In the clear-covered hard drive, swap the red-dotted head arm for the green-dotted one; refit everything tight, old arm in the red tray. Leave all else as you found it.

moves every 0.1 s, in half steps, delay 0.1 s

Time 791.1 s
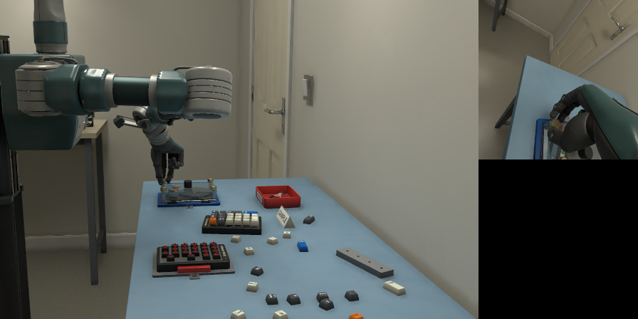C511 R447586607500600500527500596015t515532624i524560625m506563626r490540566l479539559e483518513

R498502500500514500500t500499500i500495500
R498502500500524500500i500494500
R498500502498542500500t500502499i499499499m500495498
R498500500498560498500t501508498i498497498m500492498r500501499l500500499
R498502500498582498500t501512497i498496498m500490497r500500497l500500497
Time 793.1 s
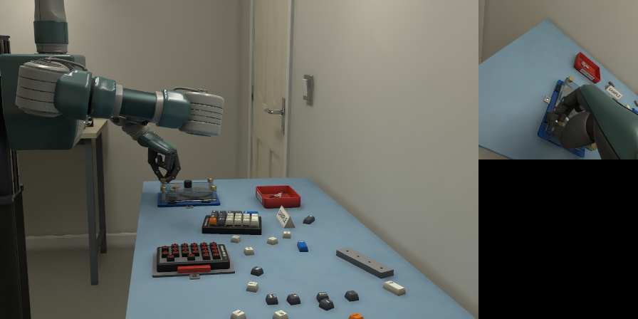C511 R446585608500600500599500510008t517537623i523558625m506563625r490541559l479540554e478532545

R498498489500468500500t497489501e511492466
R499500496500448500500t499495500r500500502l500501503e519484447
R500500498500428500500t500499500r500500502l500500502
R500500500500414500500r500500502e518472414
R498500500500408502500r500500502l500500501
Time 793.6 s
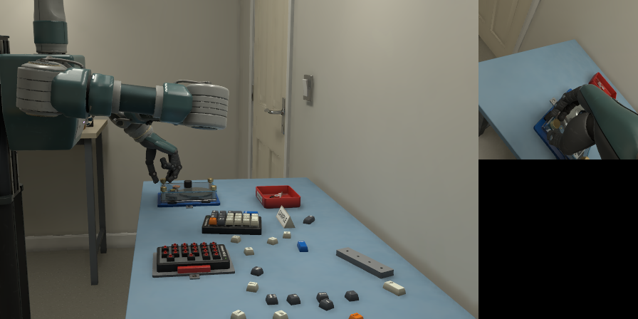C511 R446585607500600500585500552022t515528624i524565625m506565625r490540564l479539559e481528535

R498502500500406502500r500500502
R498502500500418500500
R498502502502434500500
R497502503502460502500
R500500502502484502500
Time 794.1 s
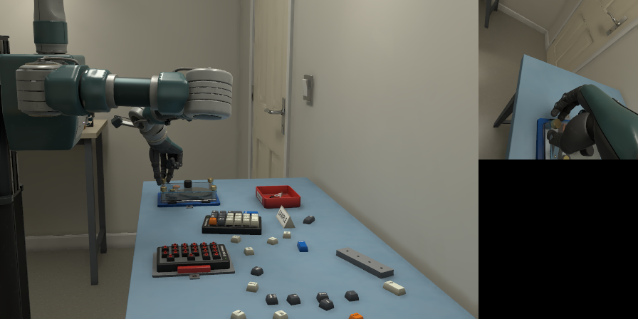C511 R446586606501600500529500596021t515529625i524565625m506565625r490540566l478539560e483519515

R500500502
hold
Rt500502500i500499500m500499500
R498500502500502500500t500506500i500495500m500495500
R498500502498504500500
R498500502498506498500t500505500i500495500m500495500
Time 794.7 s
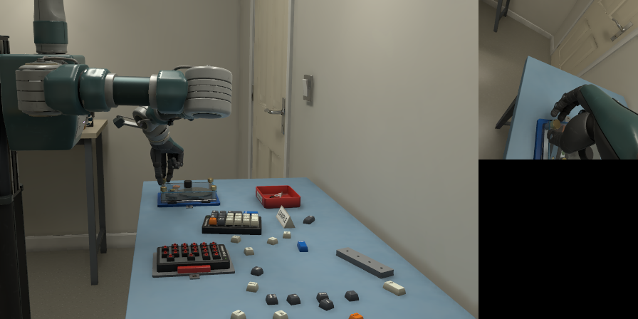C511 R447586607500600500526500597018t515530625i524564625m506564625r490540566l478539560e483518513

R500500502500506498500t500501500i500495500m500495500
R500500502500512500500i500495500m500495500
R500500502500520500500i500495500m500499500
R498502502500536500500t500504499i500499499m500499499
R498502502500554500500t501509497i499498498m500497498r500500499l500500499
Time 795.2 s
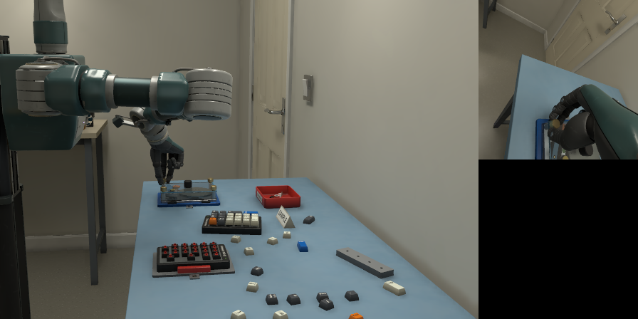C511 R447586607500600500539500592010t515532625i524557626m506558626r490540566l478539560e483521516

R498502502500574498500t501512497i499497499m500495498r500500497l501500497
R498500502498592498500t502510497i499497499
R498500502498602498500t501510497i499496499r500500497
R499500504500606498500t502511497i499495498m499495498r500500497l501500497e471558598
R500500502500604498500t502512496m499494497e469520596
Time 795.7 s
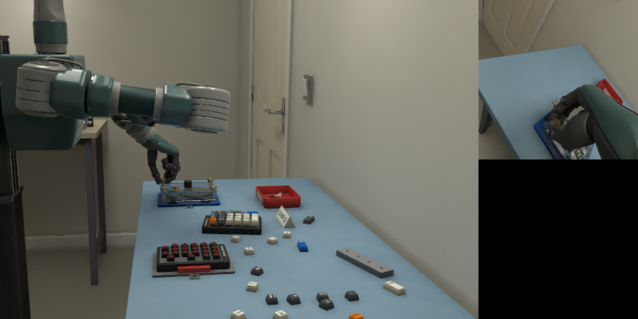C511 R446586607500600500593500537008t514534624i524557625m507558625r490540563l479539557e479534538

R498500502498602498500r500500497e475450597
R500500502498602498500r500500497l500500498e477414587
R500500502500604500500l500500498e475430568
R500500502500606500500e477458550
R500498502500606500500r499501498l500501498e483484533
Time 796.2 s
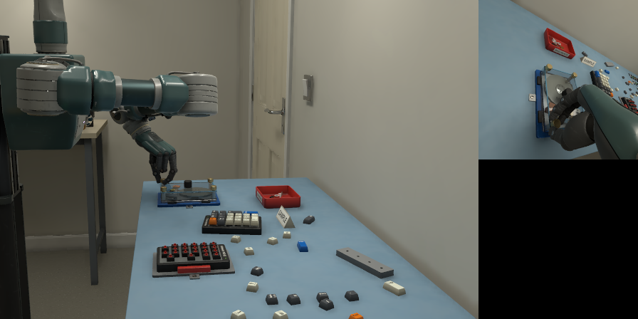C511 R446586607500600500589500454007t514535624i524556625m506558625r491540559l479539554e474522556

R500498502500606500500e490502516
R500500502502606500500
R500500502502604500500
R500500502502604500500t503510497i498495498r500501499l500501499
R500500502502606500500
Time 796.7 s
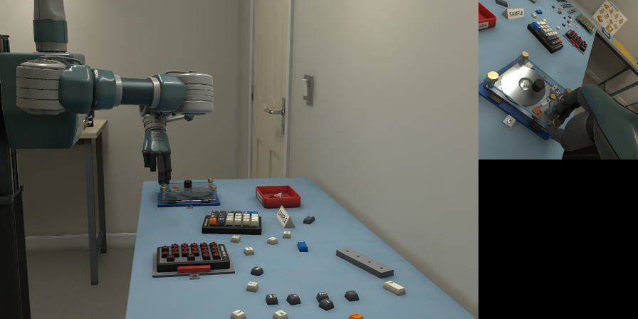C511 R446586607501600499512499401007t514536624i524557625m506559625r490541557l479540552e472524560

R500500502504606499500
R498500502504606499500
R498500502502606500500i499493498r500502499l500501500
R498500502502606500500
R498500502504606501500
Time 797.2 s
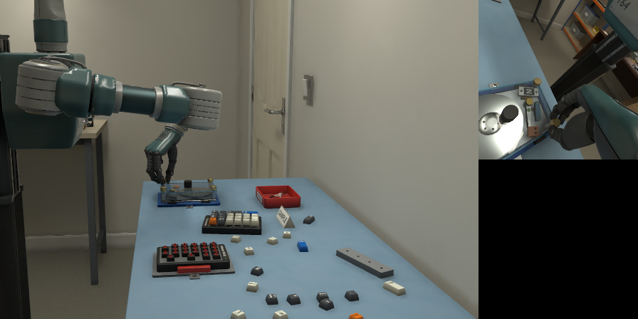C511 R447586607501600499424500435007t516536624i524558625m506558625r490542556l478541551e477530548

R498500502504606499500t500509498i498494498
R498500502502604498500t500510497
R498500502502598500500t500507498i498495498m500496498
R498500502502588500500t500508497e508490422
R497500503502570500500t500507498m500497499
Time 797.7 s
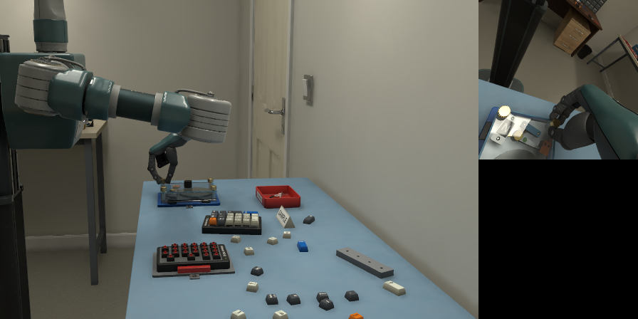C511 R447586606501600499403501525007t516535624i524557625m506558625r490543555l478542551e482533524

R497500503502550500500r500500501
R497500503502528500500t501508498
R497500503500510500500t501510497m500496498
Rt501511497
Rt502512496i499494498m500495498r500500499
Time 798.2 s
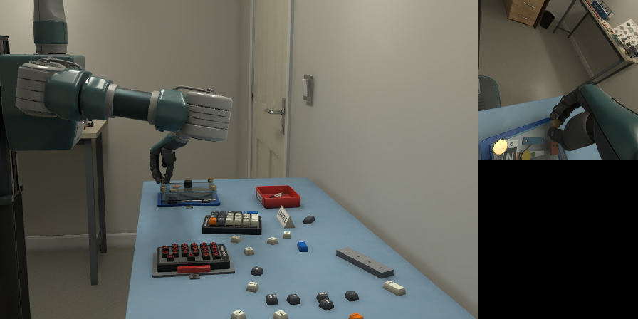C511 R447586606500600500421500561008t515534624i523557625m506558625r490543556l478542551e482530514

R498500502500500500500
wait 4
R498500502
hold
hold
hold
R497498503500498500500t501507498i499496499m500497499
R497498503500494500500t500502500i500499500m500499500
R497498503500490500500t500499500i500501500m500501500
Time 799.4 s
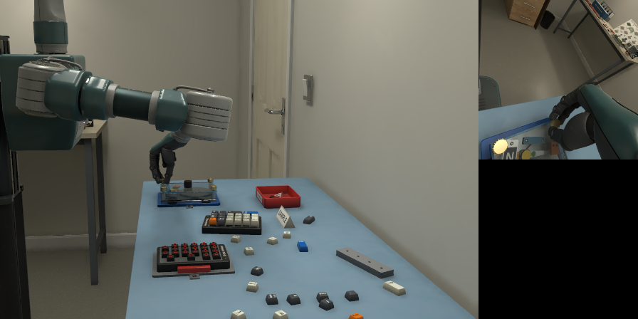C511 R447586606500600500419500559008t515534624i524557625m506558625r490543556l478542551e482530515

R497498503500482500500t500499500i500502500m500502500
R499498504500464500500t500499500i500502500m500503500
R500498502498442500500t500498500i500503500m500503500
R500500502498420500500t500496500i500506500m500505500r500499502l500499501
R499500504498406500500t500497500r500496504l501498505
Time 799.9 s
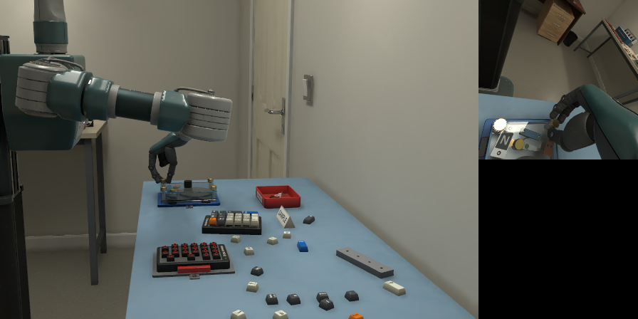C511 R447585607501600500404501528014t515531625i524560625m506561625r490543556l478542551e482531521

R497500503498400500500m500503500r500499505l500499503
R498500502498398500500r500499503l501498506
R498500502498398500500r500501505
R498500502498398500500
R498498502498398500500l500500502
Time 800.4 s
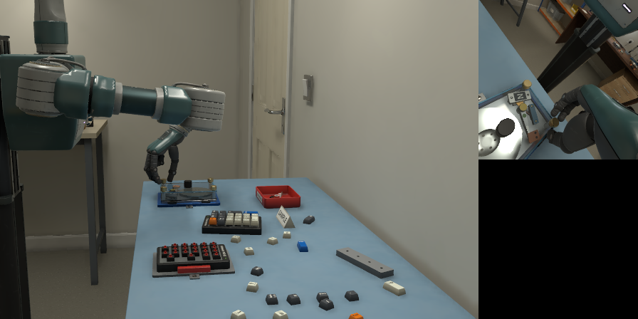C511 R447585607500600500420500440021t515529625i524565625m506565625r490541562l479539558e478530544

R500500500498398500500r500500502
R498500500498398500500l500500501
R498500500498398500500
R498500500500400500500r500499501
R498498498500400500500
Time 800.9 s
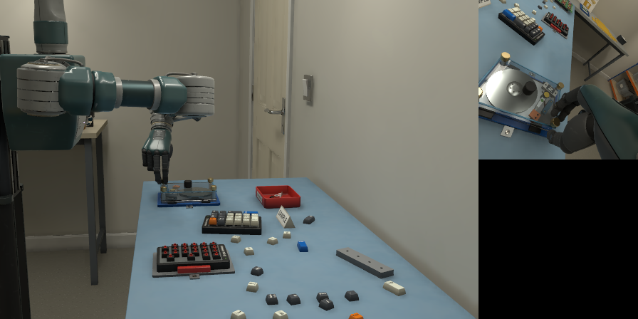C511 R446585607500600500503500400021t515529625i524565625m506565625r490541565l478539559e473524559

R497498497498398502500e499472506
R497500497498398502500e505486495
R498500498500398500500
R498500498500400500500
R497500497498400502500
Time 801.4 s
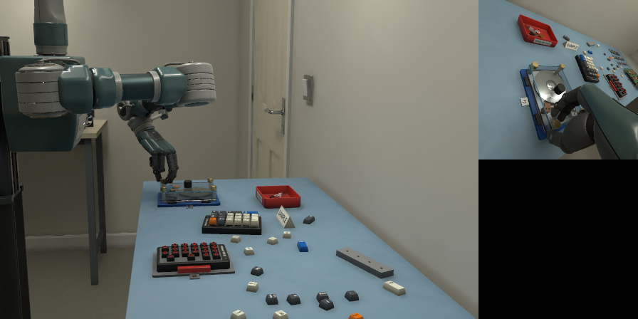C511 R446585607500600500584500445021t515529625i524565625m506565625r490540566l478539559e473517559

R497500497498398502500
R497498497500398502500
R498498498500400500500
R498500498500400500500e545572383
R498500500500398502500e543674344
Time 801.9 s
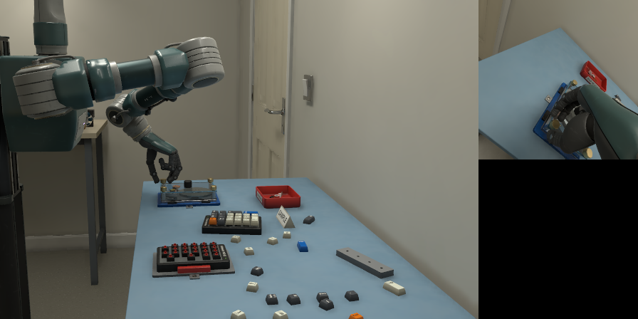C511 R446585607501600499593499536021t515529625i524565625m506565625r490540566l478539559e477504547

R503504497500400502500
R500504498502402500500
R496500501502418500500
R498500502500442502500
R501500504500468502500
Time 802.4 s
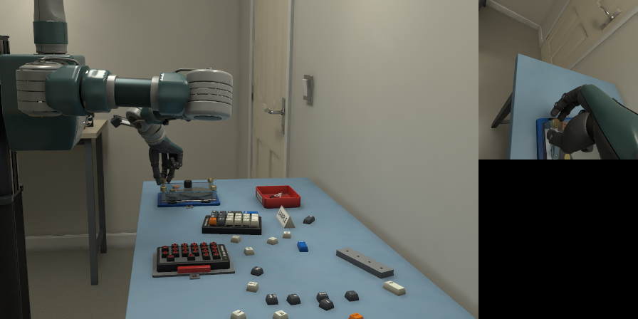C511 R447585606501600500535500594021t515529625i524565625m506565625r490540566l478539559e483520516

hold
hold
hold
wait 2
R498500500500502500500t500506500i500495500m500495500
R498500500500504500500
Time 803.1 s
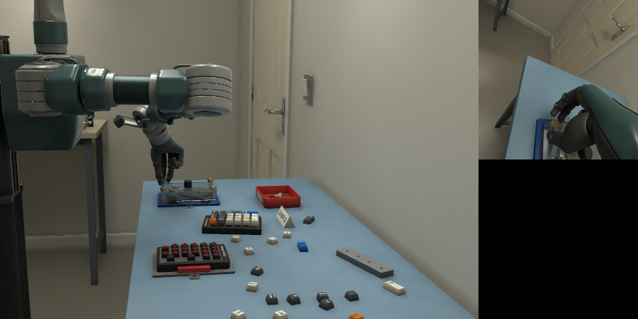C511 R447585607500600500526500597021t515529625i524565625m506565625r490540566l478539559e483517513

R498500502500506500500t500506500i500494500m500495500
R497500503500508500500t500505500i500494500m500495500
R498500502500514498500t500501500i500494500m500495500
R498502502500524498500i499494500m500499500
R498502502500542500500t500506498i499498499m500498499
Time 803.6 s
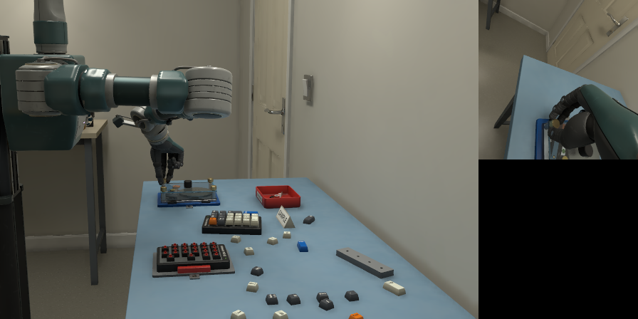C511 R447585606500600500533500594009t515533625i525558626m506558626r490540566l478539559e483519514

R498502502498560500500t501512497i499497498m500497498r500500498l501500499
R498502502498580500500t502516495i498495497m500494497r500500497l501500497
R497500503500596498500t502513496
R499500504500604498500t503513496r500500497
R499500504498606498500r500500497l501500498
